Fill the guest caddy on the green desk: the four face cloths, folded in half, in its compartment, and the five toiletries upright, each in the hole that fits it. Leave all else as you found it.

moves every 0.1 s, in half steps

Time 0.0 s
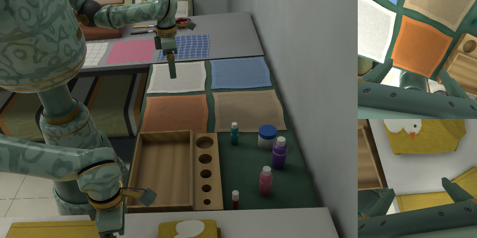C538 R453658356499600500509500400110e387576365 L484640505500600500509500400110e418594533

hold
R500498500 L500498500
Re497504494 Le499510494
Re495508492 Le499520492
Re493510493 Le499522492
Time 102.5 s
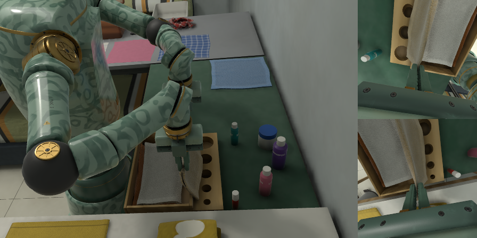C538 R489655399500600500600500494006e438592349 L492655449500600500400500505004e476610518

R468510503 L470510502
R470512500 L470510502
R472512500 L470512502e495518506
R472512502 L470512502
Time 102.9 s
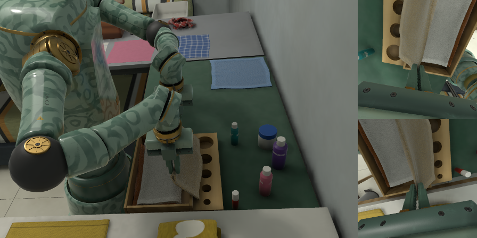C538 R483657399499600500600501494006e435588348 L487657449500600500400500505004e475613519

R470514502 L472514502
R470514502 L472514502
R472514500 L472516502
R472516502 L472514502
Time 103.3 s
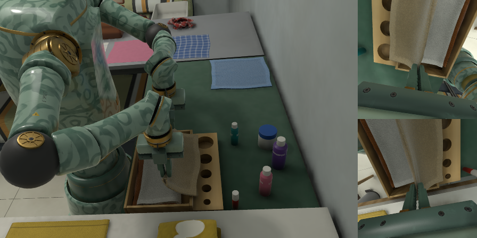C538 R477660400499600500600501494006e432584347 L481660449500600500400500505004e474616520

R472516502 L472516502
R474516502 L474516502
R476518500 L474518502
R476520500 L474520502
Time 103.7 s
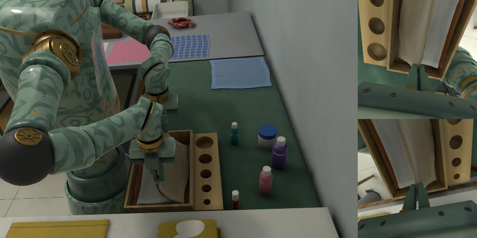C538 R471665400499600500600501494006e431582347 L475665450499600500400499505004e473618521

R474520502 L476520502
R476520502 L476520502
R476520502 L476520502
R478522502 L478522502e486522503
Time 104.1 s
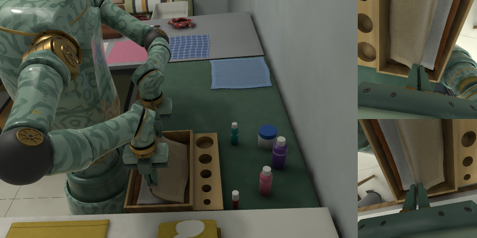C538 R466669400499600500600501494006e430582347 L470669450500600501400500505004e472621521

R478522502 L478522502
R480522502 L478522502
R480524502 L480522502
R480524502 L480524502
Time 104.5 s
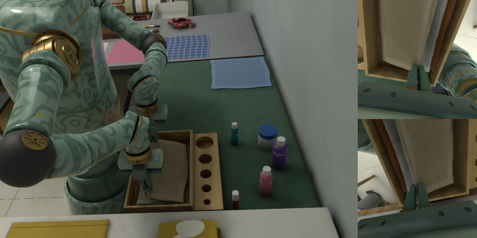C538 R462674401499600500600501494006e430583347 L466674450499600501400499505004e469626522

R480524500 L480524502
R482524500 L482524501498500500500
R486520501 L486520501
R490516501 L490516501
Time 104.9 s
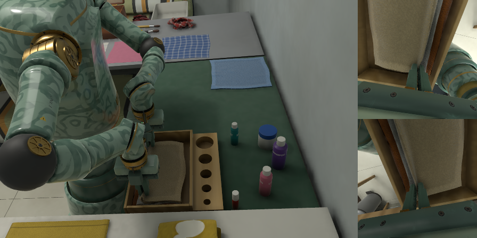C538 R458680401499600500600501494006e430585347 L462679451500600500400500505004e467629522

hold
hold
hold
hold
R498500500500500500514 L498500500500500500516
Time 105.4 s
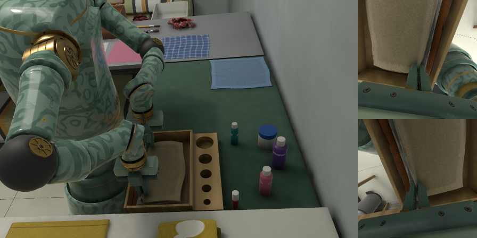C538 R458680401499600500600501494011e430586347 L462680451500600500400500505005e466629522

hold
hold
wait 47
R500494500 L500496502
R498488500500500504500 L500488502500500504500
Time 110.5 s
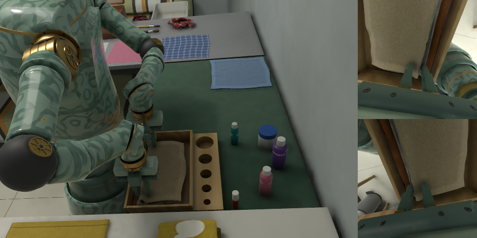C538 R458680401499600500600501494020e430585347 L462680451500600500400500505020e466629523

R498476500501500510500 L498476500501500510500
R500464500501500518500 L498462500501500518500
R508450499502500520507 L508450499502500520507
R520438500501500516500 L522440498501500516500e522464494
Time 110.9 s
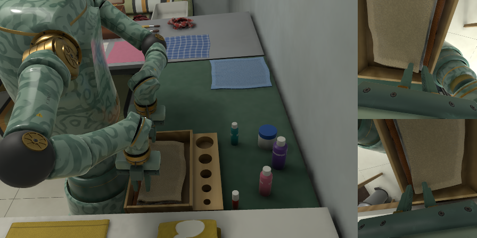C538 R459673401489599501599511494027e430583347 L462672451489599501401489505025e469625522

R540434499500500506509 L540436499500500506511e524460494
R560438497500500494500 L560440497500500494500e524456494
R578448496499500484509 L576448496501500484509e521458492
R586460495498500478500 L584460495500500478500
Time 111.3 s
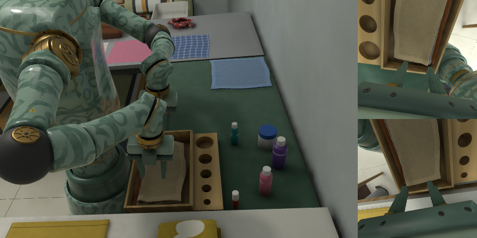C538 R470660400491600501599509494045e431582347 L474659450491600501401491505045e474616521

R568474496498500480500 L568474496498500480500
R534488499 L534488499
hold
hold
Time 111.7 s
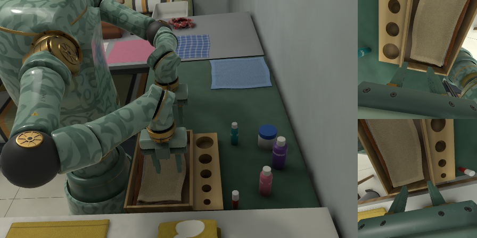C538 R480656400500600500600500494045e433584347 L483656450499600500400499505045e476613520

hold
hold
hold
L498502498
hold
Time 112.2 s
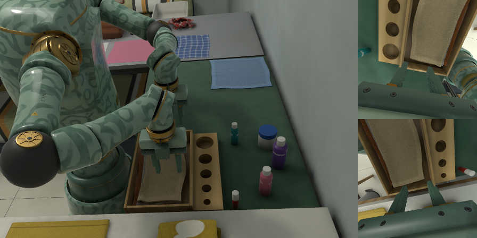C538 R479657400500600500600500494045e433584347 L483656449500600500400500505045e476613520

hold
hold
B501503500
B506513500
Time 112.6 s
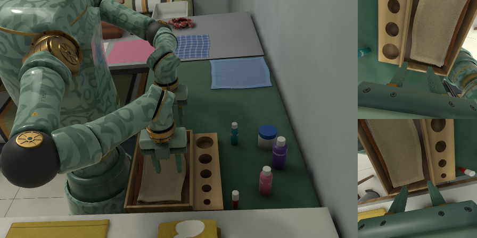C538 R480657400500600500600500494045e433584348 L483656450500600500400500505045e476613520

B512526500
B517539500
B521548501
B523554501
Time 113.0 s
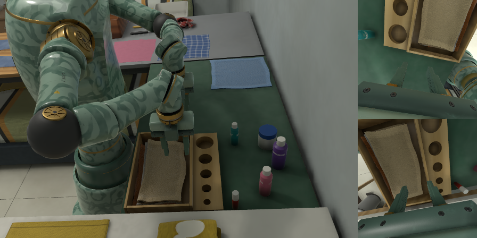C538 R486657418500600500600500495045e438584363 L489656468500600500400500505045e481613536

B524554500
B522551500
B519544501
B514533501
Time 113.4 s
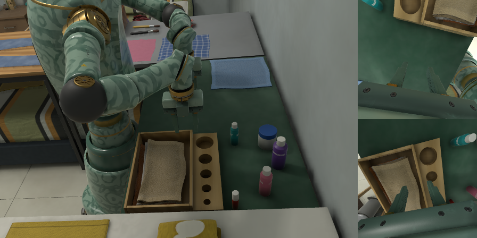C538 R493656440500600500600500495045e446584385 L497656490500600500400500505045e488613559

B509520500
hold
hold
hold
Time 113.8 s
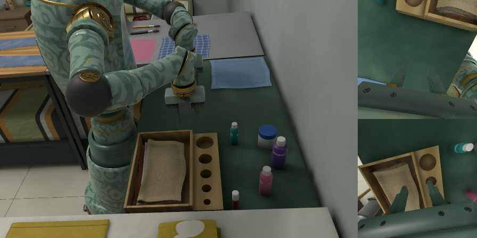C538 R494657443500600500600500495045e447584391 L497656493500600500400500505045e490613564

hold
hold
R509498517 L507500517
R519500537 L517500537
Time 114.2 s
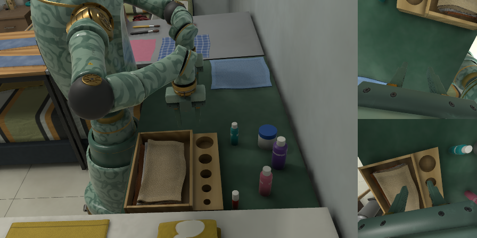C538 R495656445500600500600500495045e448586391 L498656495500600500400500505045e490614565

R531500562 L531500562
R538500577 L540502577
R543500583 L543502583e508510574
R543502583500502500500 L543502581
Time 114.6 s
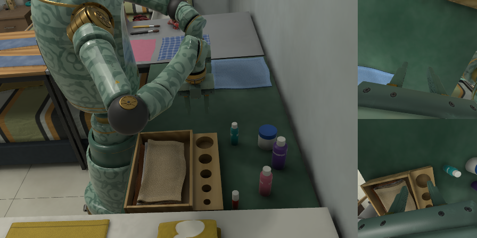C538 R502657459499600500600501495045e463606399 L506657509500600499400500505045e493615579

R545502583 L543504581
R545502581 L543504583
R545502581 L543504583500502500500
R543504581 L545504581e491510559
